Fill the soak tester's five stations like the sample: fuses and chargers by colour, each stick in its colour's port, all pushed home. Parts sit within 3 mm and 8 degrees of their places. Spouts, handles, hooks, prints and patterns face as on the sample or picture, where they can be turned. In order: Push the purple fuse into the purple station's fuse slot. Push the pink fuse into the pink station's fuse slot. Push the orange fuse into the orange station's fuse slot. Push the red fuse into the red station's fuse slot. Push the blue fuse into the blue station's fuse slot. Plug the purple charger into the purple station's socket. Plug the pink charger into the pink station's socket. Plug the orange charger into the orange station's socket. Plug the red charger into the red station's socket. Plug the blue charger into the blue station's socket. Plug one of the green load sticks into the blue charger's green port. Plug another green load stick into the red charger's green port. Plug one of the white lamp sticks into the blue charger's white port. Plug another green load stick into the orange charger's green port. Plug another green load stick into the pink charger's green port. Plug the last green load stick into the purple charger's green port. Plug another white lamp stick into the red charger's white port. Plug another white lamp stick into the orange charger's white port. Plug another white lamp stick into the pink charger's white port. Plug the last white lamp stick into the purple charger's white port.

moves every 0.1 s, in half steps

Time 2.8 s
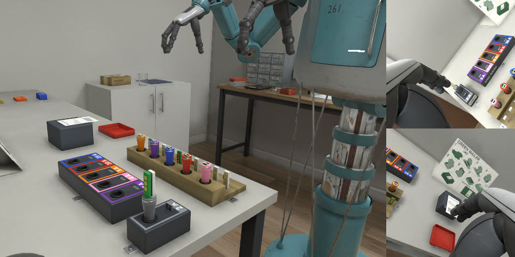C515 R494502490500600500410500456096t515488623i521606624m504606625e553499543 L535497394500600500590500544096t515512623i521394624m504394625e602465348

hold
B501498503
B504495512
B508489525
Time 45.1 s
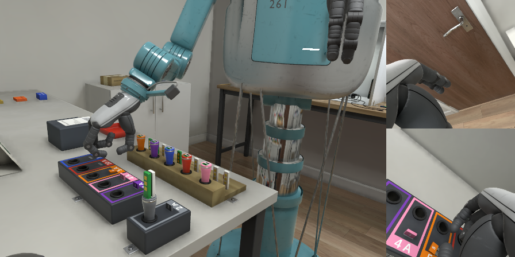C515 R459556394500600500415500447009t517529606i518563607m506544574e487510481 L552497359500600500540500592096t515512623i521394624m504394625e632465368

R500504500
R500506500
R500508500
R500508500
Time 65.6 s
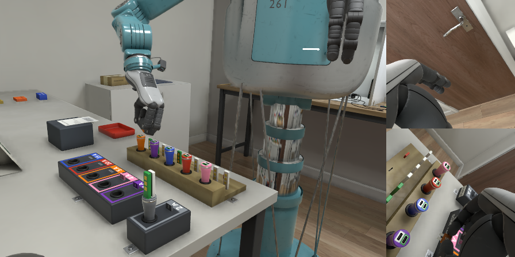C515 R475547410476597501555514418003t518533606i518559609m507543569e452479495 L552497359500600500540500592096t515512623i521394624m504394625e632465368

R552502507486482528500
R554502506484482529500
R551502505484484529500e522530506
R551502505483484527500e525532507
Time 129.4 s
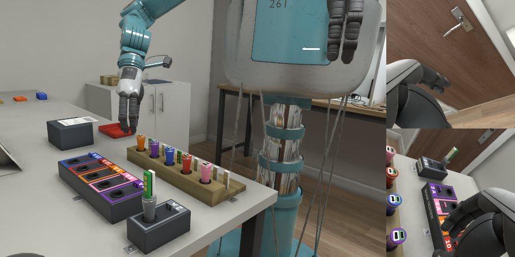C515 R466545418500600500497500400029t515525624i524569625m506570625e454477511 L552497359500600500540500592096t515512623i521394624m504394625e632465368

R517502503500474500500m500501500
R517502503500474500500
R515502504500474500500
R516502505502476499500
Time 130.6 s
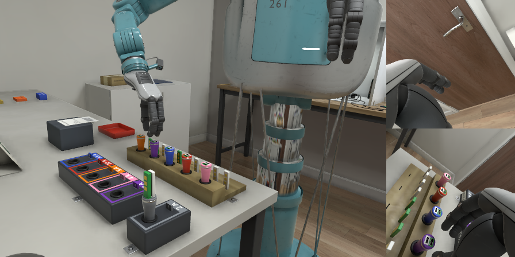C515 R476548420500600500550501414031t515524624i524570625m506571625e450472505 L552497359500600500540500592096t515512623i521394624m504394625e632465368

R512512503500474500500
R511514502500474500500
R508520501500476500500
R506526501499478498500
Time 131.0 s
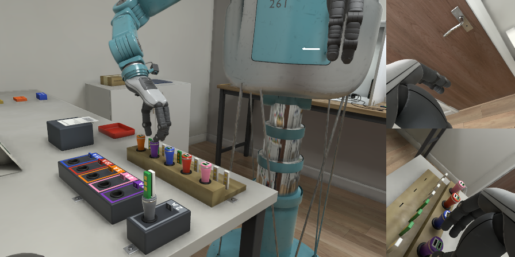C515 R478551421500600500565500424031t515524624i524570625m506571625e451475502 L552497359500600500540500592096t515512623i521394624m504394625e632465368

R503528500500484500500
R500522500
R500512500
hold
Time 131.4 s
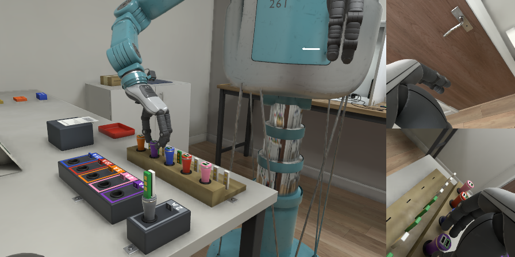C515 R479555421500600500569500427031t515524624i524570625m506571625e452478501 L552497359500600500540500592096t515512623i521394624m504394625e632465368

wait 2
Rt500504501i500496500m500495500
hold
Rt500504500i500495500m500495500
Rt500505500i500495500m500495500
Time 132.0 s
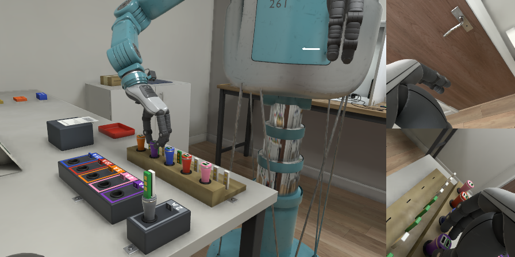C515 R479555421500600500569500427023t515527625i524566625m506566625e452478501 L552497359500600500540500592096t515512623i521394624m504394625e632465368

Rt500505500i500495500m500495500
Ri500495500m500495500
Rt500501500i500499500m500499500
Rt501514495i499495498m500495497
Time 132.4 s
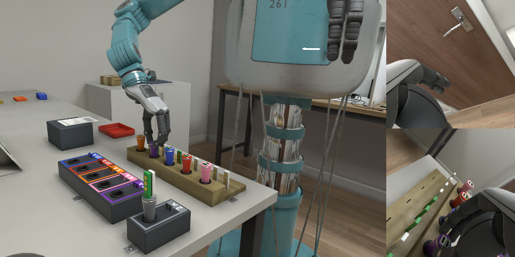C515 R479555421500600500569500427018t515529625i524562626m506562626e452478501 L552497359500600500540500592096t515512623i521394624m504394625e632465368

Rt502527490i498489496m499489495
Rt504534484i497484493m499484492
R500492500t503532485
R500480500t503531486i497482493m499483492
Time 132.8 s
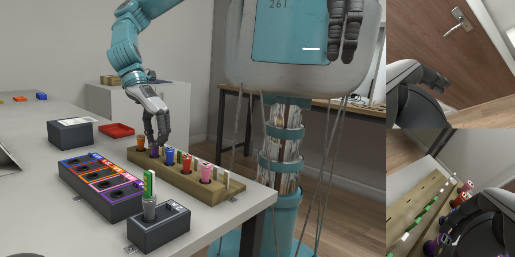C515 R479555421500600500569500427013t516533624i524562625m506562625e452477501 L552497359500600500540500592096t515512623i521394624m504394625e632465368

R499460498
R499438496
R493436473
R485452435
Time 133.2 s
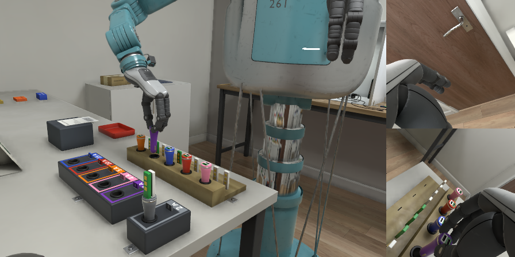C515 R478544419499600500569500427013t516533624i524562625m505561625e449473501 L552497359500600500540500592096t515512623i521394624m504394625e632465368

R479470404500502497500
R477484390
R476494389
R474498390498502501500
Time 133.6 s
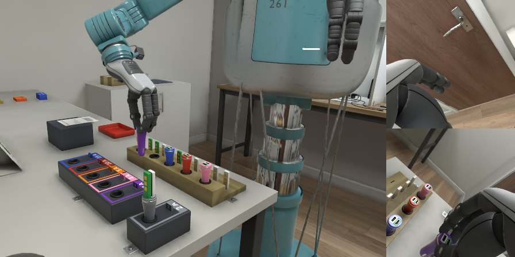C515 R473540397501600500568500427013t516533624i524562625m505561625e453481483 L552497359500600500540500592096t515512623i521394624m504394625e632465368

R476500396
R479502406
R482506421
R484508437497502502500
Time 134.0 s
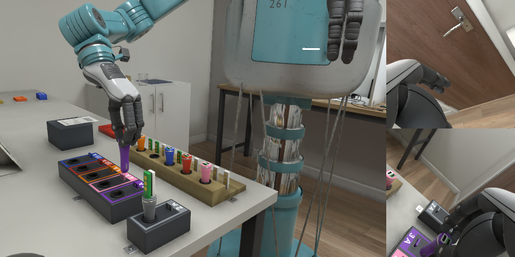C515 R469540377501600500568499426013t516533624i524562625m505561625e459484463 L552497359500600500540500592096t515512623i521394624m504394625e632465368

R490510455
R494512475
R496516488
R499520496
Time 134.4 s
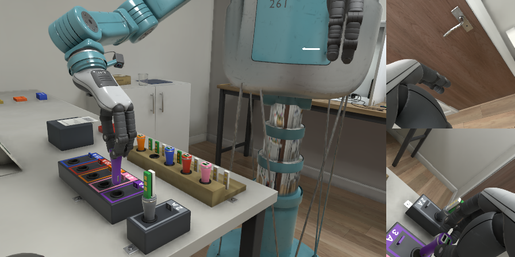C515 R468543371500600499567499426013t516533624i524562625m505561625e462484456 L552497359500600500540500592096t515512623i521394624m504394625e632465368

R499518498
hold
hold
hold
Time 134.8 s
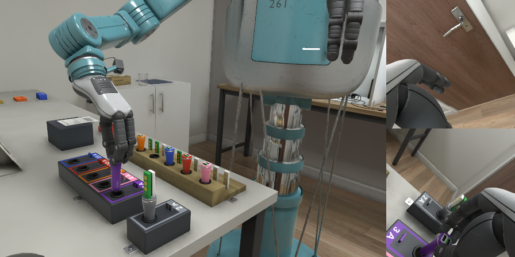C515 R467545371500600498567499426013t516533624i524562625m505561625e463484455 L552497359500600500540500592096t515512623i521394624m504394625e632465368

R498502501500490497500
R497504502500480493500t502531486
R498510501498484494500
R501516502
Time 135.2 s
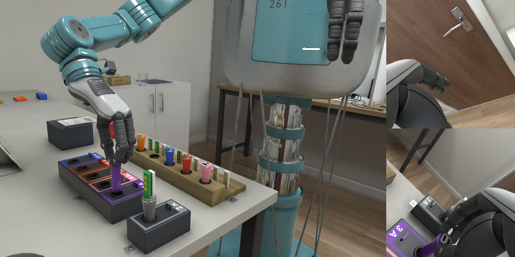C515 R467546371503600498574496432013t515533624i524562625m505561625e465484452 L552497359500600500540500592096t515512623i521394624m504394625e632465368

R501522502
R500524503
R498526501
R500528503
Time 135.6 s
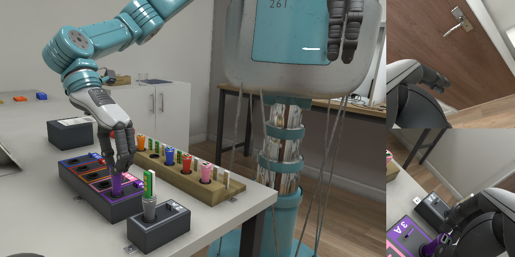C515 R467551371503600498574496432013t515533624i524562625m505561625e467485451 L552497359500600500540500592096t515512623i521394624m504394625e632465368

R498524501
R498524504
R497520502
R497518502
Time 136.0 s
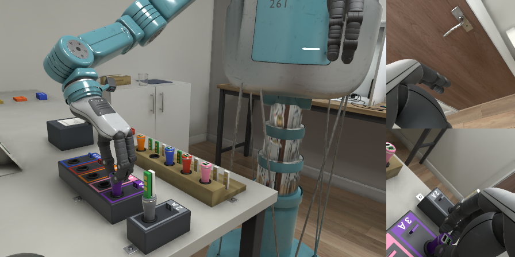C515 R467554371504600498574496433013t515533624i524562625m505561625e468485449 L552497359500600500540500592096t515512623i521394624m504394625e632465368

R497518502
R498522504
R498522504
Rt504532485i497484494m501485493
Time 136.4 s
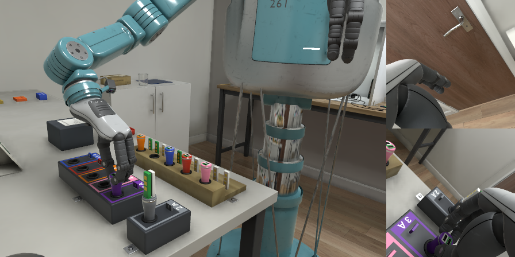C515 R467555371504600497574495432013t515533624i524562625m505560625e469485448 L552497359500600500540500592096t515512623i521394624m504394625e632465368

hold
hold
hold
R501514504t501517494i498491497m499492496
R502506503t499500500i500499500m500499500
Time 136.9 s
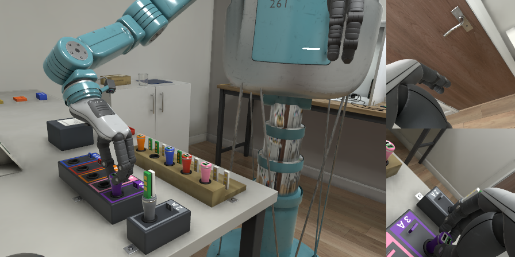C515 R467554371503600497574495432014t516533624i524562625m507561625e469485448 L552497359500600500540500592096t515512623i521394624m504394625e632465368

R502502503t500499500i500501500m500501500
R501500502t500499500i500502500m500501500
Rt500499500i500502500m500502500
R500496500t500498500i500503500m500502500
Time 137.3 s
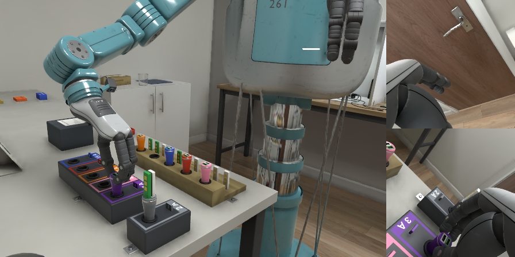C515 R467554371503600498574496432018t516530624i524565625m506563625e468485449 L552497359500600500540500592096t515512623i521394624m504394625e632465368

R501484502t500492500i500507500m500508500
R505474504t499493500i500506500m500508500e480494517
R528474512i500503500m500505500
R556478523501502502500t499499500m500501500
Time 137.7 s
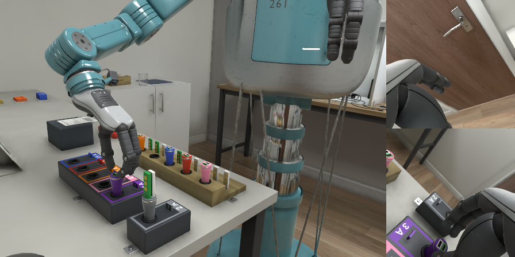C515 R470550372503600498574496432032t515523624i524571625m506571625e465485453 L551497359500600500540500592096t515512623i521394624m504394625e632465368

R583488536
R598492543500504500500
R603498544500504500500
R601500540503504500500
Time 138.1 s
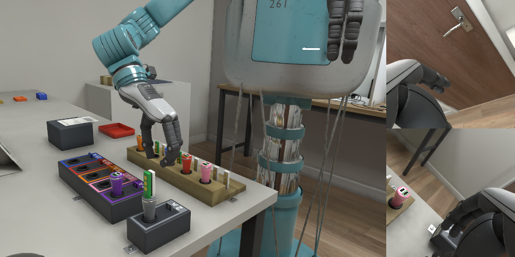C515 R488548380501600498572498430032t515523624i524570625m506571625e463489465 L552497359500600500540500592096t515512623i521394624m504394625e632465368

R593504539503504500500
R581506533
R562510527500504500500
R545514517500504500500
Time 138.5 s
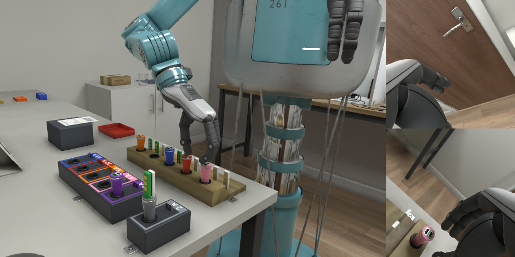C515 R505549387501600499570499428032t515523624i524570625m506571625e464493470 L552497359500600500540500592096t515512623i521394624m504394625e632465368

R525518511
R514520505501502502500
R504522502
R501522502
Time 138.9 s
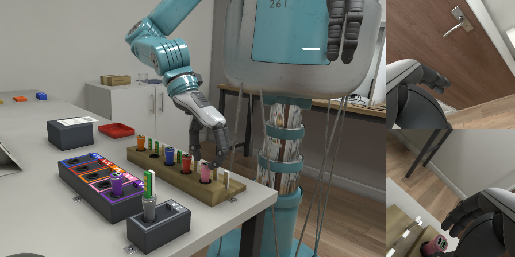C515 R509553389500600500569500427032t515523624i524570625m506571625e467495471 L552497359500600500540500592096t515512623i521394624m504394625e632465368

R500514500
hold
hold
hold
Rt500505500i499495500m500496500
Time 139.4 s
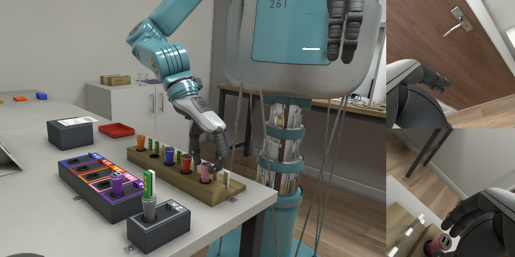C515 R509555389500600500569500427032t515523624i524570625m506571625e467496471 L552497359500600500540500592096t515512623i521394624m504394625e632465368

hold
Ri500495500m500496500
Rt500504500i500495500m500496500
Ri500495500m500496500
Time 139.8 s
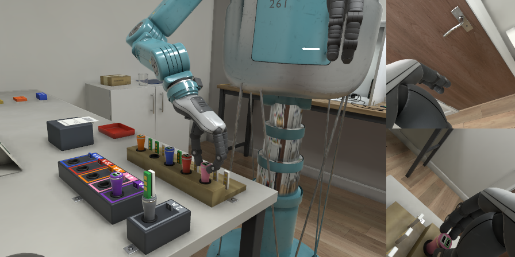C515 R509555389500600500569500427020t515529624i524564625m506565625e467496471 L552497359500600500540500592096t515512623i521394624m504394625e632465368

Rt500503500i500495500m500496500
Rt500499500i500500499m500496500
Ri500501500m500495500
Rt500502500i500498500m500501500
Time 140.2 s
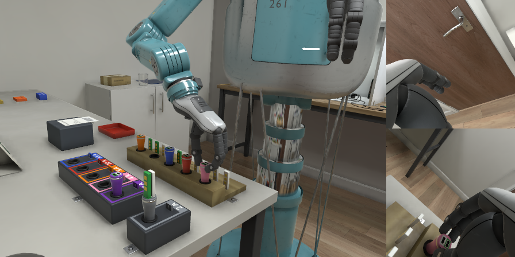C515 R509555389500600500569500427019t515528624i524563625m506561625e467496471 L552497359500600500540500592096t515512623i521394624m504394625e632465368

Rt501515496i499492498m500496498
Rt502522493i498489496m499493496
Rt502518495i498491497
R500494500t503520493i498489496m499491496
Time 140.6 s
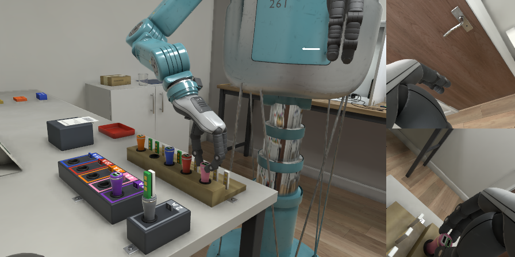C515 R509555389500600500569500427015t515531624i524561625m506561625e467496471 L552497359500600500540500592096t515512623i521394624m504394625e632465368

R500480500t503523492i498488496m500490496
R497460500
R496438498t503522492
R474436494i498487496
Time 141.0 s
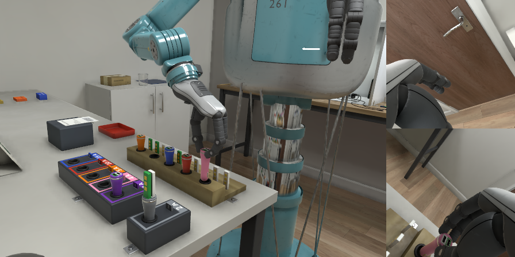C515 R508545388500600500569500427014t515532624i524561625m506561625e465494471 L552497359500600500540500592096t515512623i521394624m504394625e632465368

R436450487
R407470484
R391484480500500497500
R389492480t503523491i497487495m499488495
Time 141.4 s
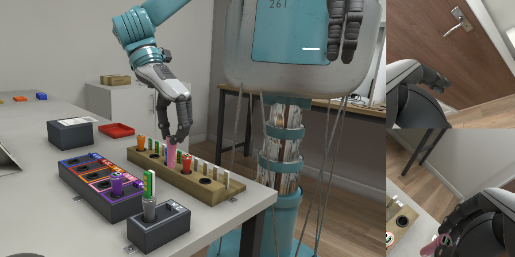C515 R489540385501600500569499427014t515532624i525560626m506561625e459487471 L551497359500600500540500592096t515512623i521394624m504394625e632465368

R390498481499500498500t504525490i496486494m499488494
R397500484t504528488i496484493m499486493
R407502484t504531486i496483493m500485493
R423506486
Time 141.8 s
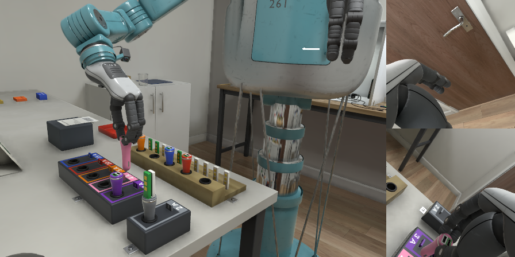C515 R468540381501600499569498427013t515532624i523561625m506561625e457483467 L552497359500600500540500592096t515512623i521394624m504394625e632465368

R437508489498500501500
R457512492
R474514494
R486514498
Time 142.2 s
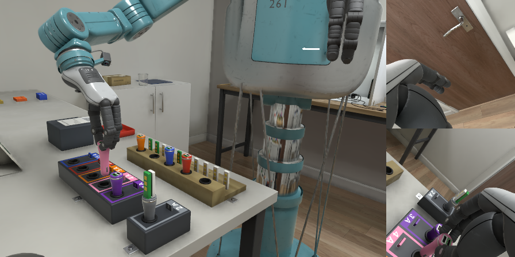C515 R460542380501600499569498427014t515532624i523561625m506561625e458483463 L552497359500600500540500592096t515512623i521394624m504394625e632465368

R494518499
R500518500
hold
hold
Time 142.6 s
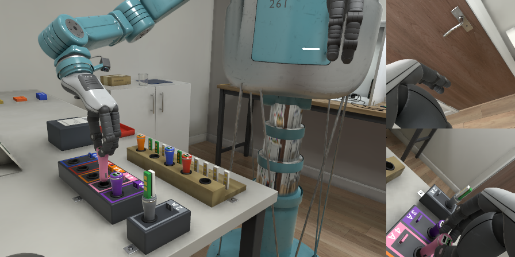C515 R459545380501600499569498427014t515532624i523561625m506561625e459483462 L552497359500600500540500592096t515512623i521394624m504394625e632465368

hold
R500502500500504500500
R500504500499508498500
R498510501
R498516501
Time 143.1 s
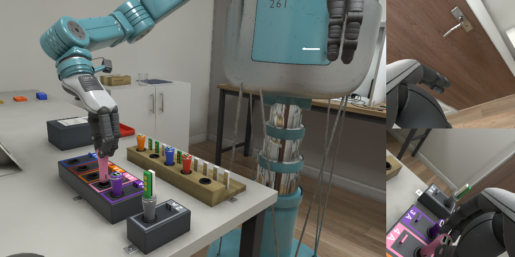C515 R459546380502600498566497425014t515532624i523561625m506561625e459484463 L552497359500600500540500592096t515512623i521394624m504394625e632465368

R500522500
R500526500
R498526501
R498528501
